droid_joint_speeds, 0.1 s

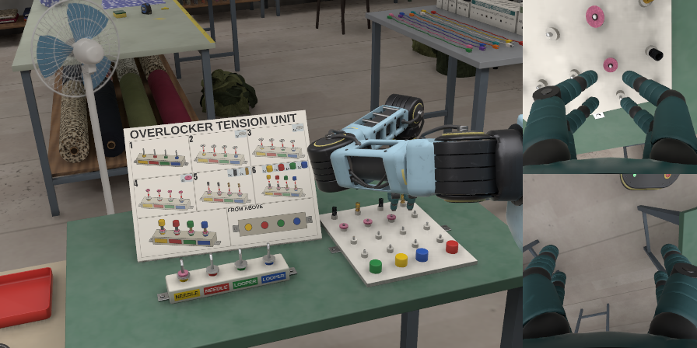R joints -1 119 18 123 -57 87 127, 361 -308 279, 0 0 -100, 0 100 0, 112, tips 19 -66 131, 19 66 131, -19 66 131, -19 -66 131. L joints 67 45 -70 86 -106 92 37, 529 242 66, 0 -1 -100, 100 -2 0, 27, tips 19 21 131, 19 -21 131, -19 -21 131, -19 21 131. Torso joints 721. Base. Camera -801 492 770, 90 5 -42, 3 -100 -5

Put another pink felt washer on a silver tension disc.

[0.00, 0.00, 0.00, 0.00, 0.00, 0.00, 0.00, 0.00, 0.000, 0.000, 0.000, 0.000, 0.000, 0.000, 0.000, 0.000, 0.000, 0.000, 0.000, 0.000, -0.10, -0.03, -0.05, -0.04, -0.07, -0.13, -0.01, 0.76, 0.000, 0.000, 0.000, 0.000, 0.000, 0.000, 0.000, 0.000, 0.000, 0.000, 0.000, 0.000, 0.000, 0.000, 0.000, 0.00]
